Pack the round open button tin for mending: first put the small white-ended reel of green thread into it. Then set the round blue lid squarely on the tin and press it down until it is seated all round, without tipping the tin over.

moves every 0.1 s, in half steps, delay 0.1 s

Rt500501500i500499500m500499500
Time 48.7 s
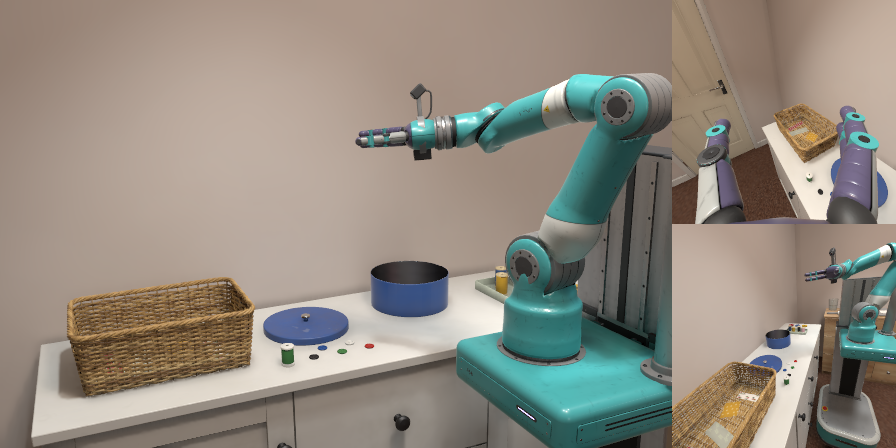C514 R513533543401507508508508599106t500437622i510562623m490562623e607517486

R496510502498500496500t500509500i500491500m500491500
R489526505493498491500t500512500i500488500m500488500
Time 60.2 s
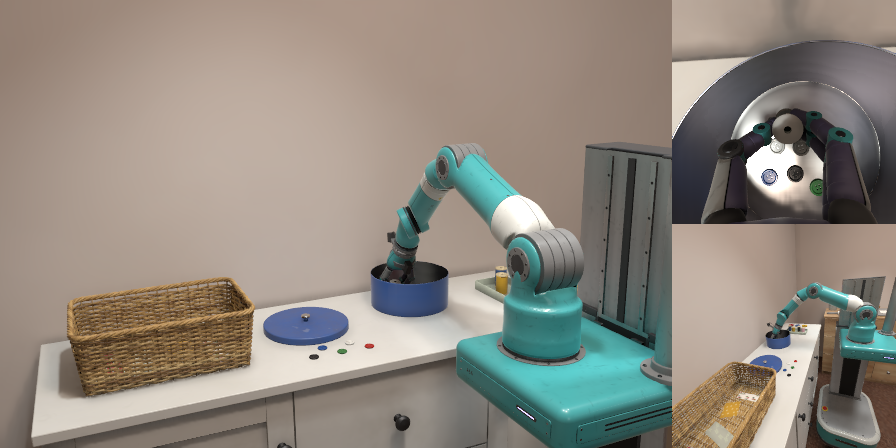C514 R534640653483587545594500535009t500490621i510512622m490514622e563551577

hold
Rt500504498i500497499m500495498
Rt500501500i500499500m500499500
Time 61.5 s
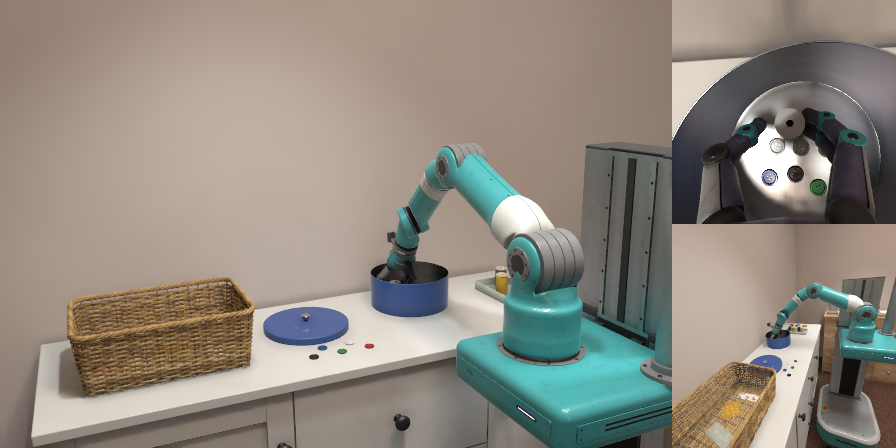C514 R534640653483587545594500535036t500475622i510525623m490524623e563551577

R503458492
R502436486
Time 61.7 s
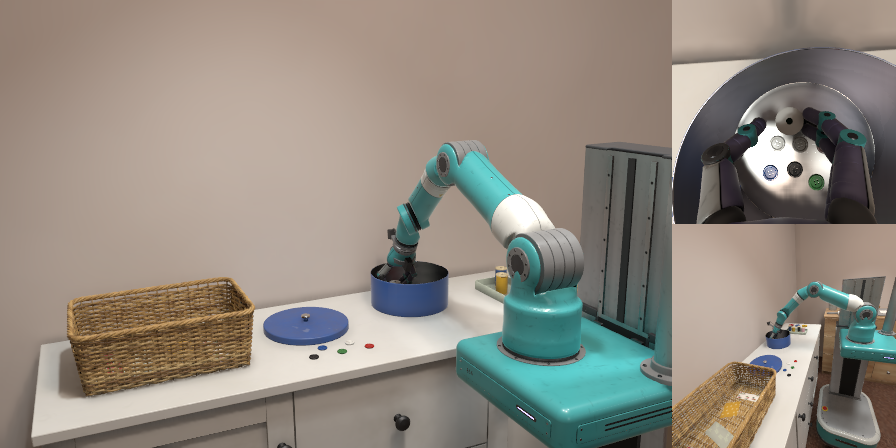C514 R534636652483587545594500535036t500474622i510525623m490525623e563549577

R493424477500496498500
R480420464500488498500
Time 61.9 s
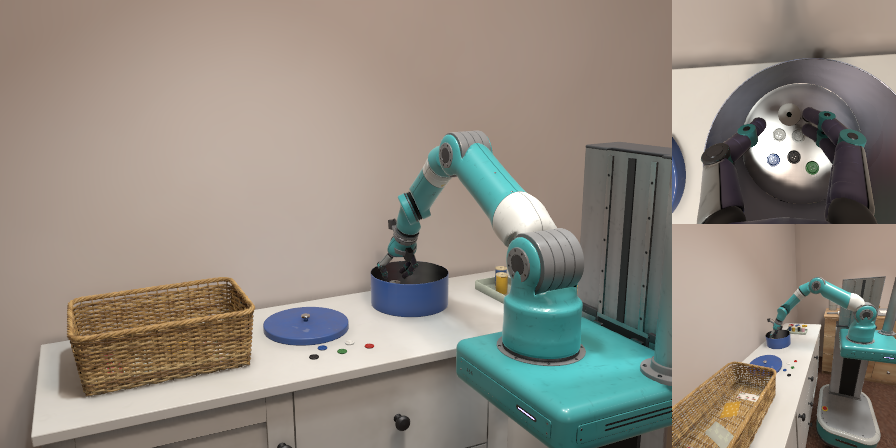C514 R534629651483587546593500536036t500474622i510525623m490525623e564545574

R460432452502478496500
R443456442503472494500
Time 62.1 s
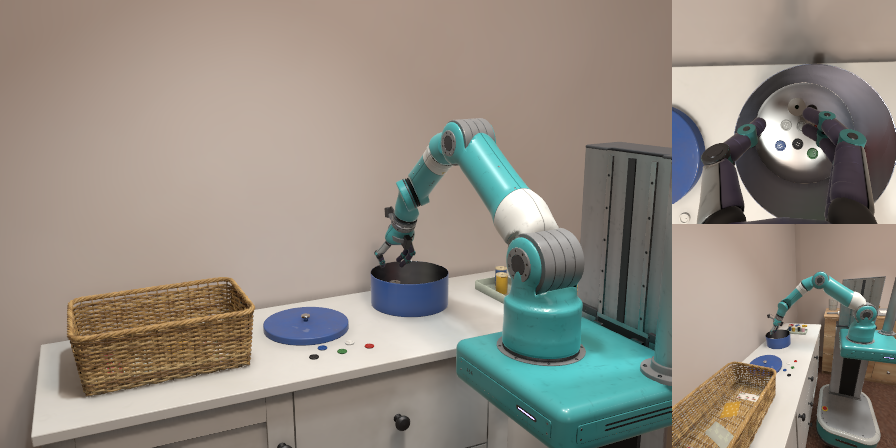C514 R530619644480587545590498543036t500474622i510525623m490525623e564535567

R431478439503468494500
R427492442503466494500
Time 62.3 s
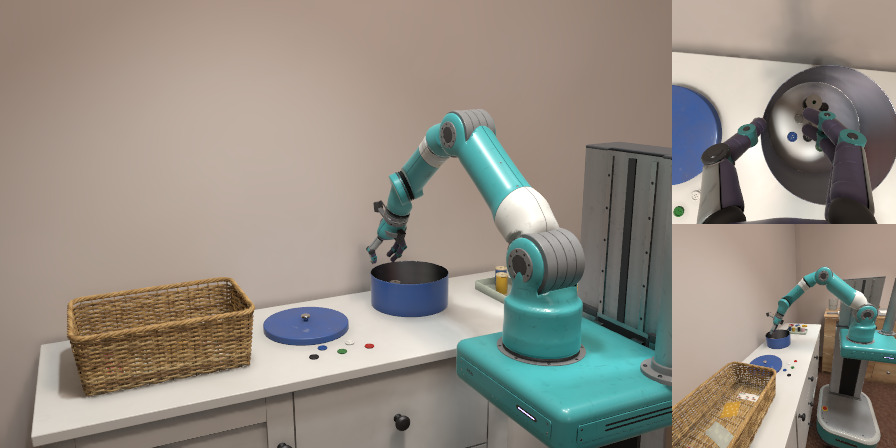C514 R523616638477587544584495554036t500474622i510525623m490525623e561532563

R429500444505466493500
R429502446505466493500
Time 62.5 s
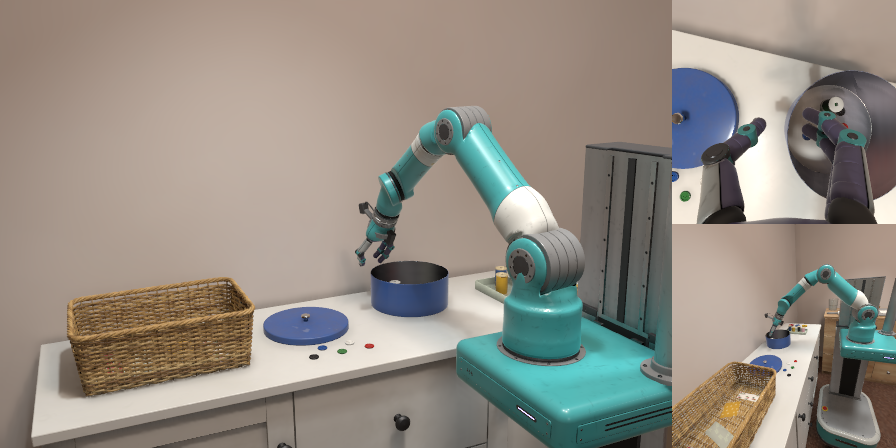C514 R517616633475587543578492562036t500474622i510525623m490525623e560532561

R431502445505468493500
R431504445505466493500
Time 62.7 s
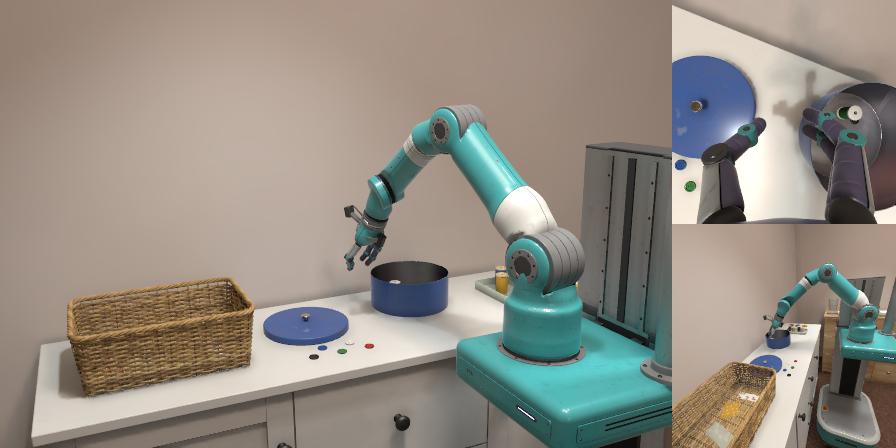C514 R507616626472587541568487573036t500474622i510525623m490525623e555531557

R429508444506466495500
R427512442506466495500
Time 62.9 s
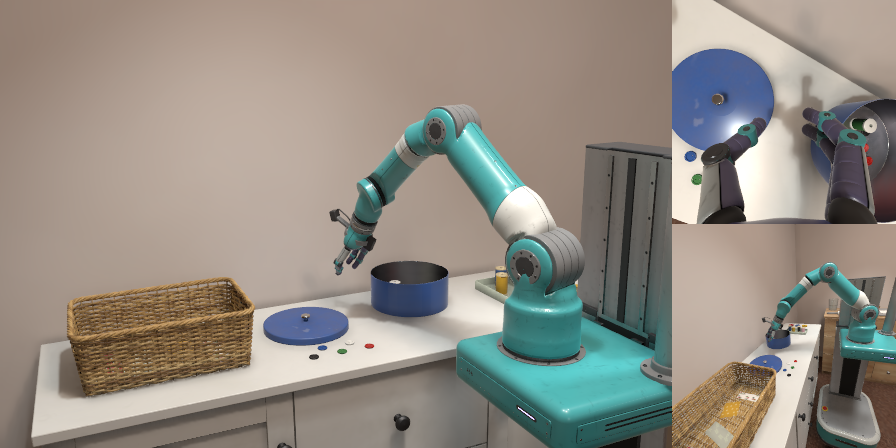C514 R501616621469586540560485579036t500474622i510525623m490525623e554531556

R429516444506468495500
R432522447504470498500
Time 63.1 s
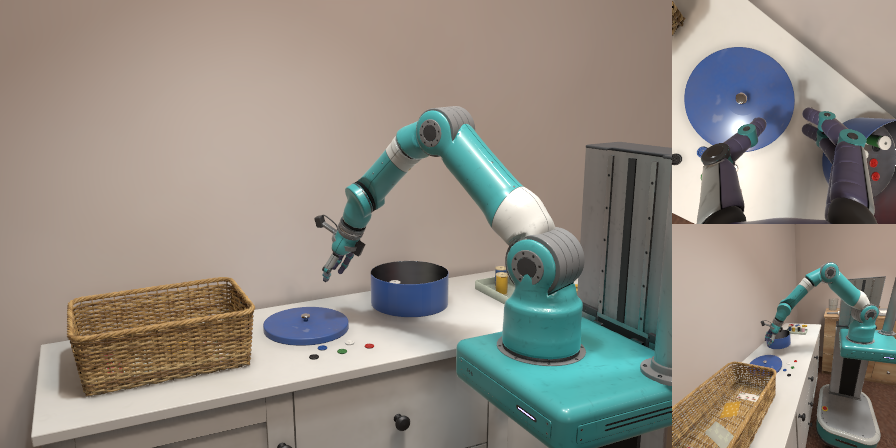C514 R491619613465586537546481587036t500474622i510525623m490525623e549532553

R445524456502476498500
R462522470502484498500
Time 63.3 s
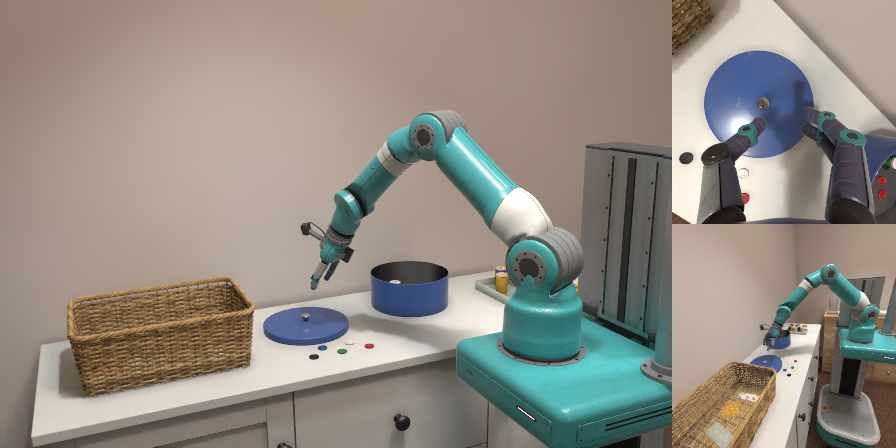C514 R486621609463586535539480590036t500474622i510525623m490525623e547533553

R478516482502492500500
R491512493
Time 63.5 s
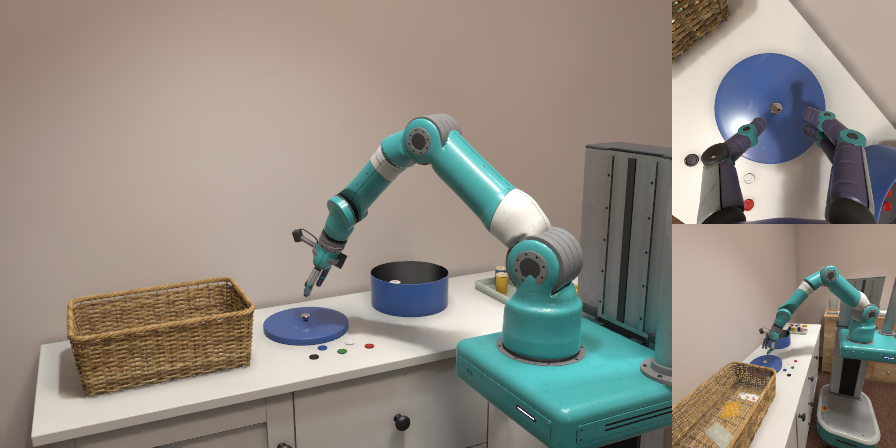C514 R483623606462586534535479591036t500474622i510525623m490525623e544534552

R498508498
hold
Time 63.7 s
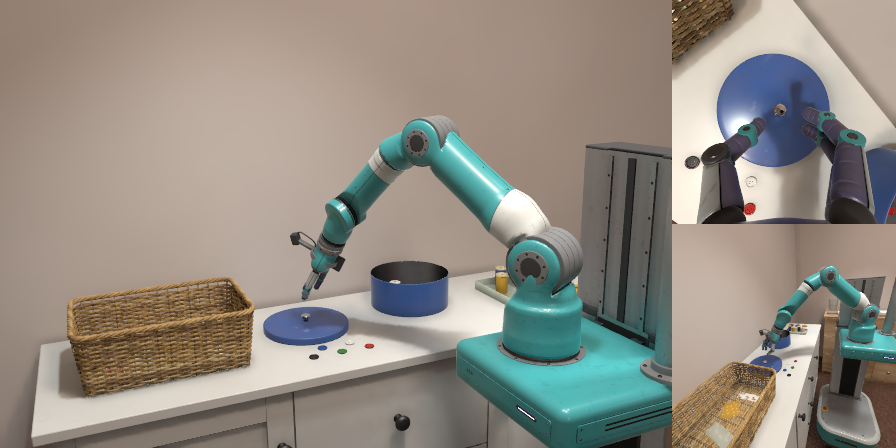C514 R482624606462586534534479592036t500474622i510525623m490525623e543535552

hold
hold
R496514502t500501500i500499499
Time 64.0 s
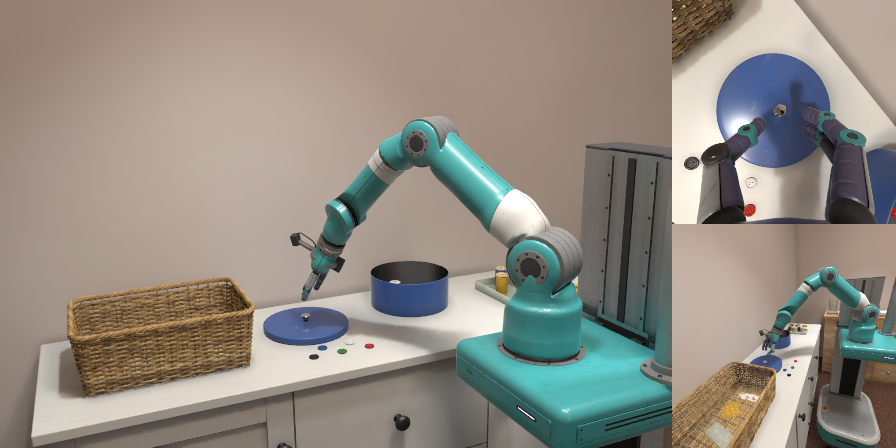C514 R482624605462586534534479592036t500474622i510525623m490525623e543535552

R493532507t500505499i500496499m500497500
R487548510500498500500t500501500i500499500m500500501
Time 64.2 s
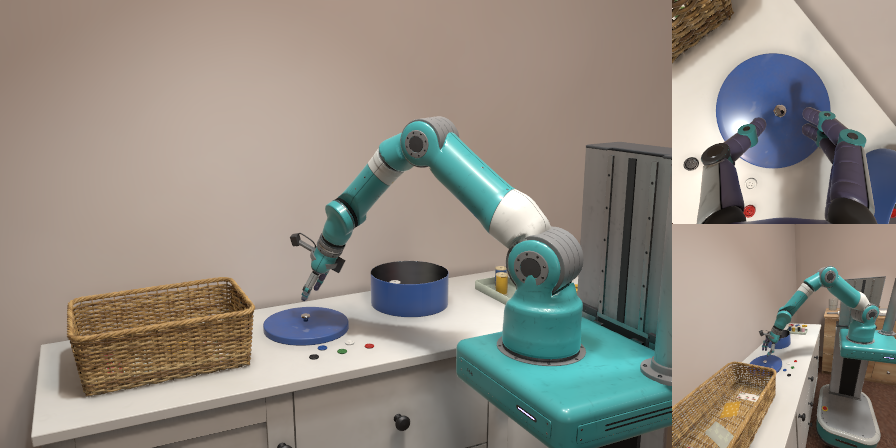C514 R482626606462586534534479592036t500475622i510525623m490525623e542538553

R485558512t500504500i500496500m500496500
R489550509t500500501i500499500m500498500
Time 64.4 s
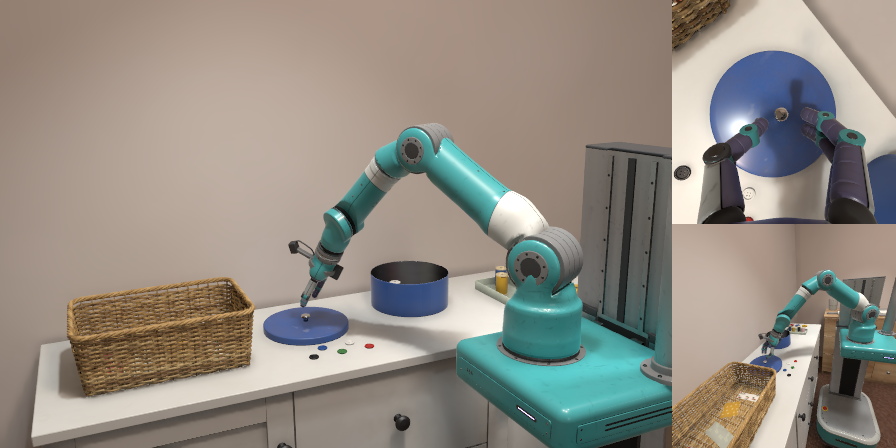C514 R480631607462586534534479592032t500477621i510523623m490524623e541540554

R493536505t500503500i500498500m500497500
R496524502t500499500i500501500m500499500
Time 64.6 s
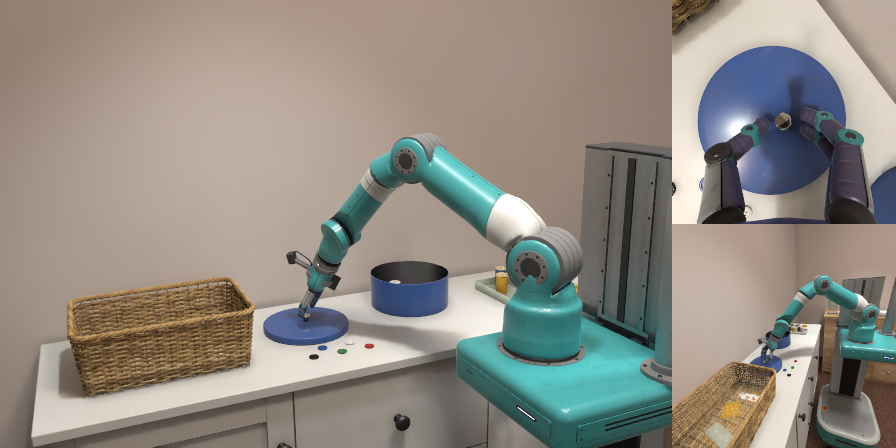C514 R479637608462586534534479592030t500478622i510522623m490522623e538546557

R498518500i500500501
hold
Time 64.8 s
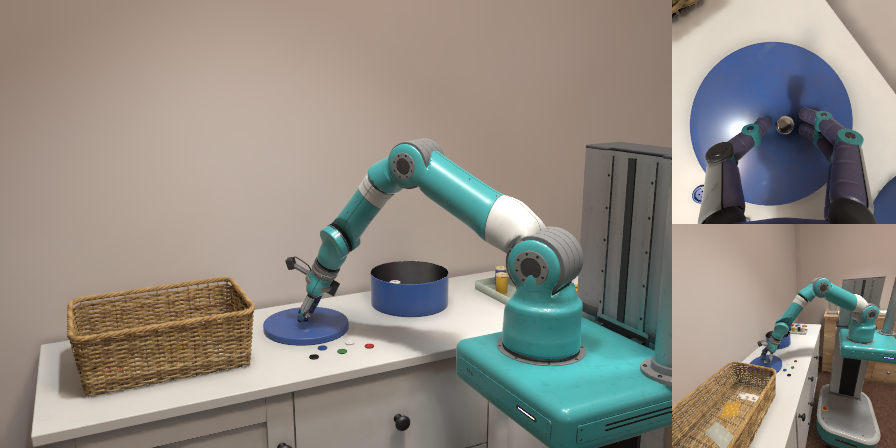C514 R479639608462586534534479592029t500478622i510522623m490522623e537546557

R500504500
Rt500499501i500499500
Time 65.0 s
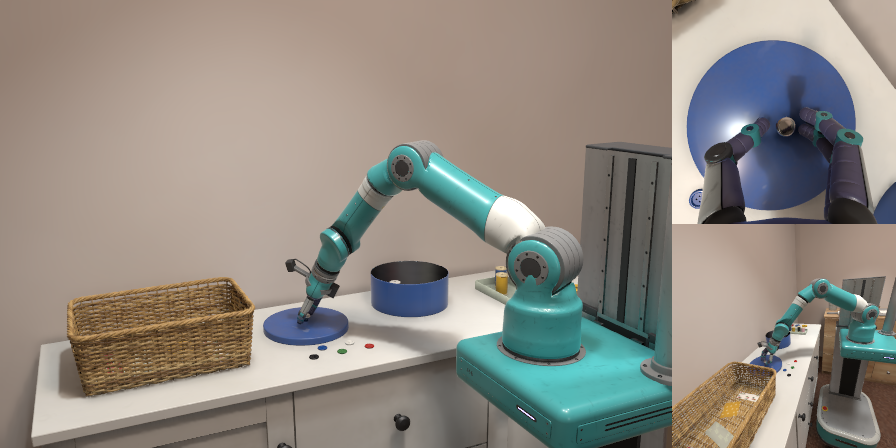C514 R478640608461586534534479592029t500478621i510522623m490522623e537547557

hold
Rt500502501i500495499m500496500
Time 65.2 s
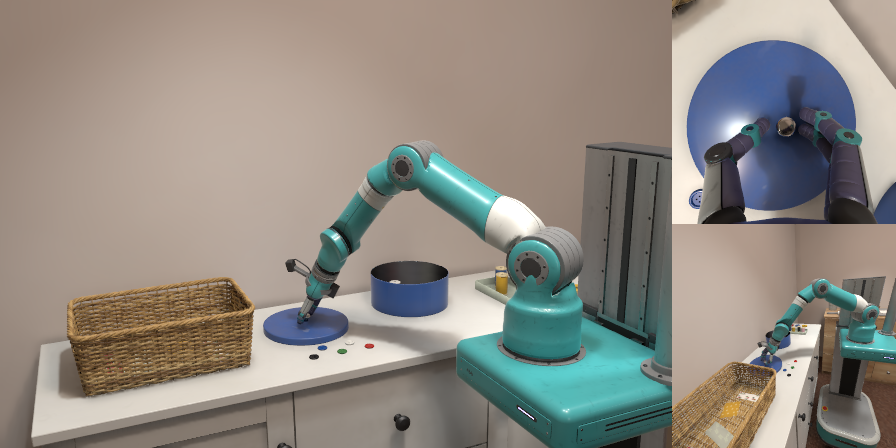C514 R478640608461586534534479592029t500478621i510522624m490522623e537547557

Rt500504501i500494500m500495500
R500506500i500494500
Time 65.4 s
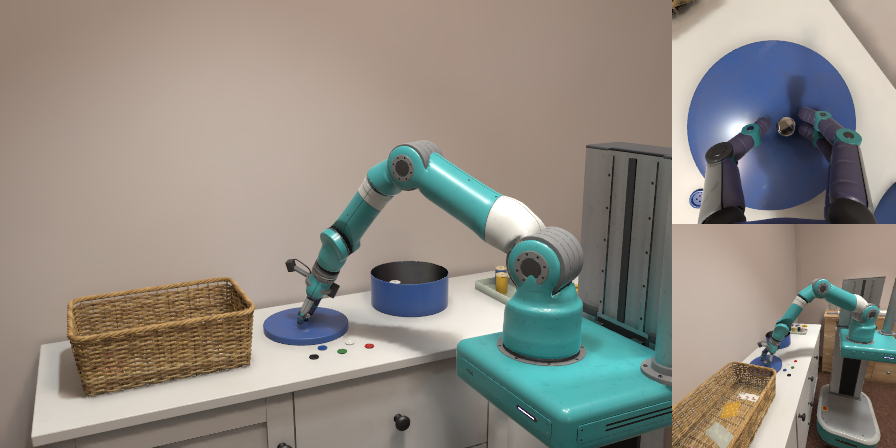C514 R478640608461586534534479592028t500479622i510521623m490521623e537547557

Rt500504500i500495500m500495500
Rt500505500i500494500m500500499
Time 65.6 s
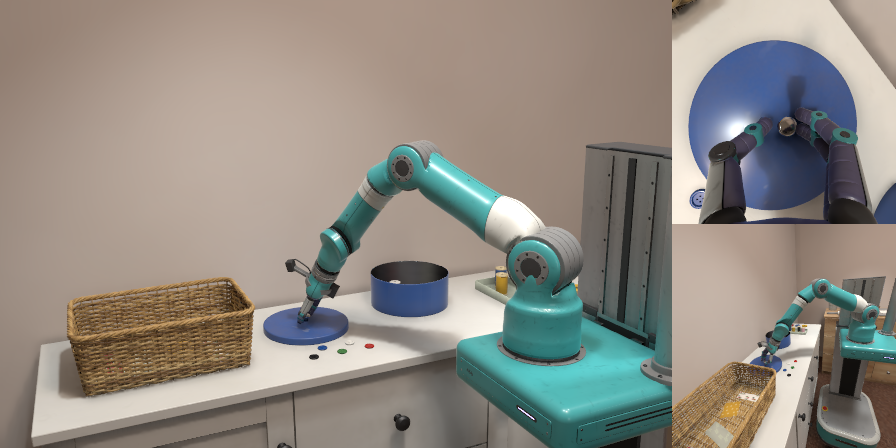C514 R478640608461586534534479592022t500481622i510517623m490519623e537547557

Rt500505500i500494500
Rt500505500i500495500
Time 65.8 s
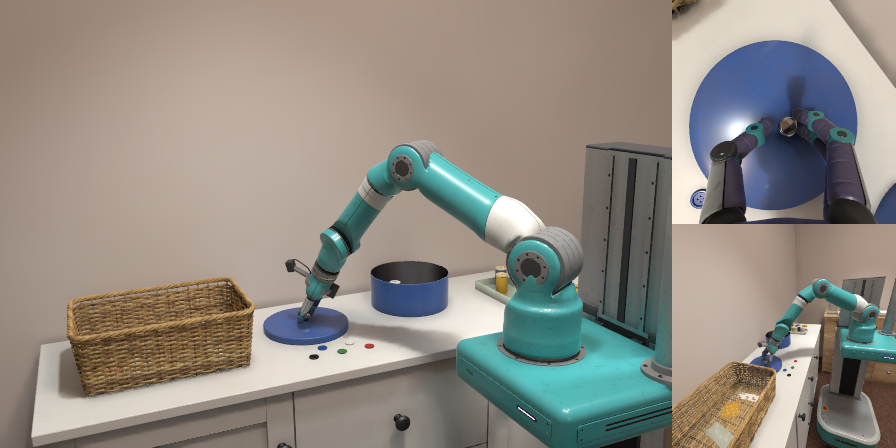C514 R478640608461586534534479592020t500483622i510514623m490519624e537547557

Rt500505500i500494500
Rt500505500i500494500m500501501
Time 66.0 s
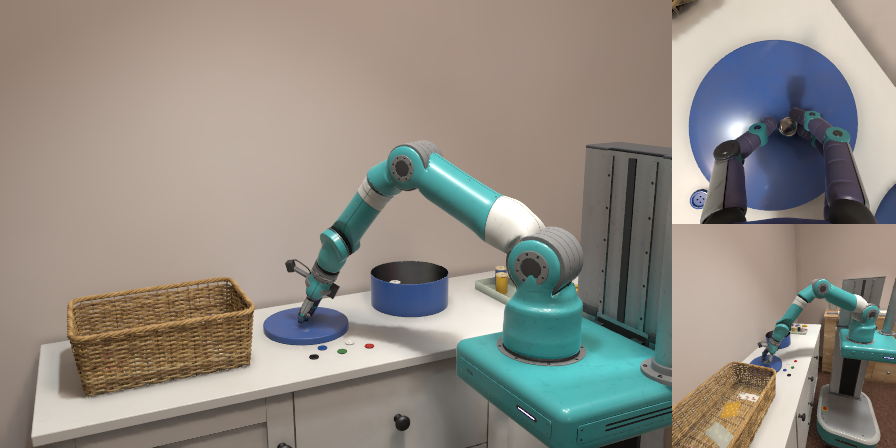C514 R478640608461586534534479592015t500486622i510511623m490520623e537547557

Rt500505500i500494500
Rt500505498i500495498m500497500
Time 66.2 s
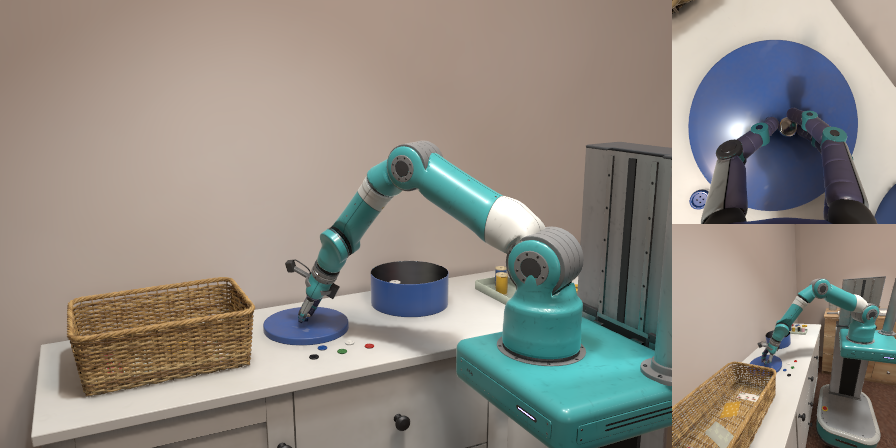C514 R478640608461586534534479592012t500488622i510509624m490520623e537547557

Rt500515492i500487493m500487496
Rt500524485i500480488m500479492
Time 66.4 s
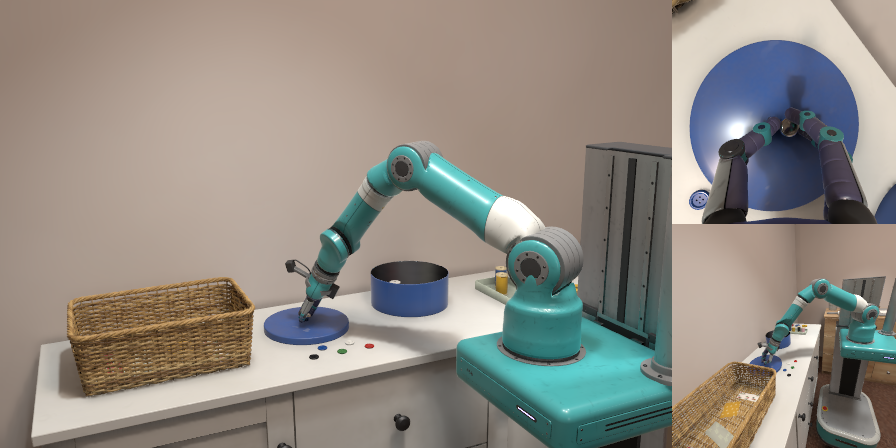C514 R478641608461586534534479592010t500490622i510507624m490520623e537547557

Rt500523485m500478491
Rt500516491i500496499m500480493
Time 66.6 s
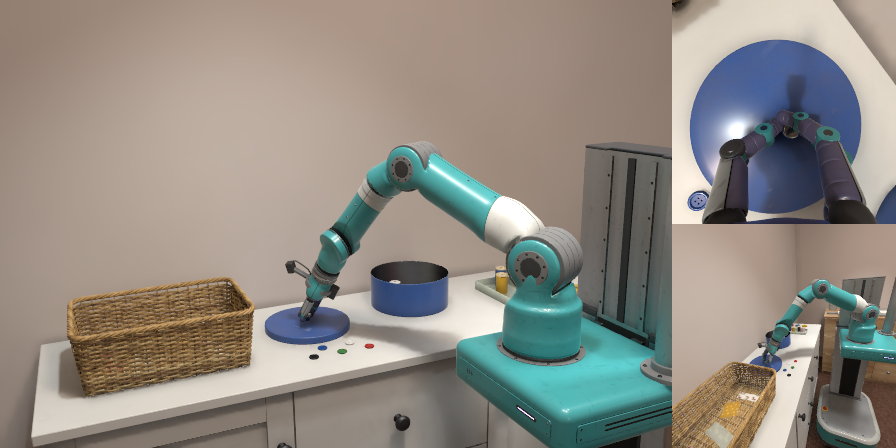C514 R478641608462586534534479592001t500494620i510497618m490520623e537547557

Rt500512494i500496499m500483494
R500498500t500509496i500498500m500485495
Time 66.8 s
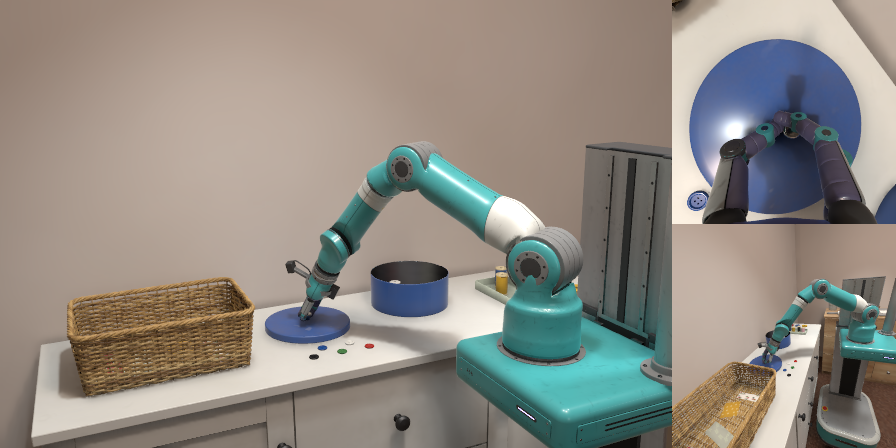C514 R478641608462586534534479592001t500494620i510498619m490520623e537547557

R500486500
R502472502t500512494i500496497m500483494
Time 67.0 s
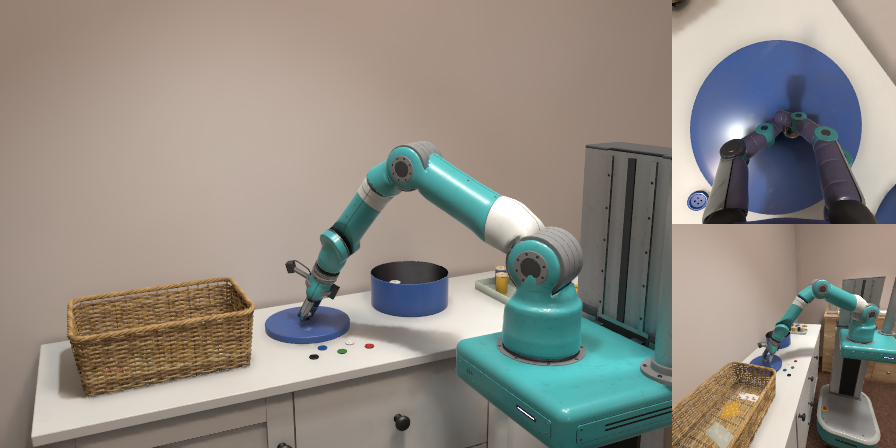C514 R478641608462586534534479592002t500493620i510498620m490520623e537547557

R504454504t500515492i500494496m500481493
R509434505t500516491i500493495m500480492
